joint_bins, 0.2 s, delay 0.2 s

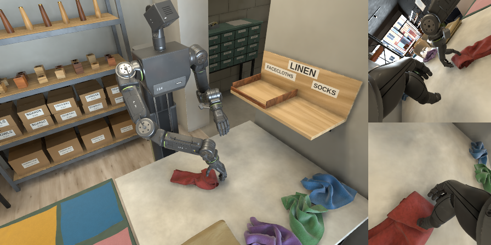R joints 50 7 -67 59 55 -66 -21, 532 4 36, -14 -31 -94, 38 86 -34, 56, tips 12 5 104, 18 74 105, 3 74 105, -11 74 102, -23 75 92. L joints -13 13 -14 140 5 -73 1, 402 135 171, 25 0 -97, -91 34 -24, 44, tips 12 -11 104, 18 -67 105, 4 -68 105, -11 -68 102, -23 -70 91. Torso joints 781. Base. Camera 1139 -428 907, -73 35 -58, 48 87 -8

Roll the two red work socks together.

128 128 128 128 128 128 128 177 128 128 128 128 128 128 128 128 128 128 128 128 128 128 128 128 128 128 128 128 128 128 139 128 128 128 128 128 128 128 128 128 128 128 128 128 128 128 128 128 128 128
